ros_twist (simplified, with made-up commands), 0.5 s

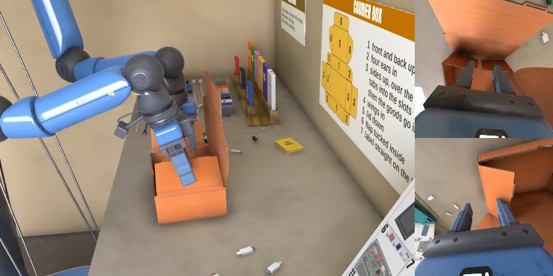R 510 -163 123, 27 8 -96, -27 96 0, 55. L 458 62 75, 7 1 -100, 96 27 7, 44. Base. Camera 684 -981 557, -14 91 -40, 99 12 -6

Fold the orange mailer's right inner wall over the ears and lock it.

right_twist: {linear: {x: 0.016, y: 0.033, z: -0.114}, angular: {x: 0.09, y: -0.51, z: -0.01}}
right_gripper: {position: 0.064}
left_twist: {linear: {x: 0.000, y: 0.000, z: 0.000}, angular: {x: 0.00, y: 0.00, z: 0.00}}
left_gripper: {position: 0.045}
cmd_vel: {linear: {x: 0.000, y: 0.000}, angular: {z: 0.000}}
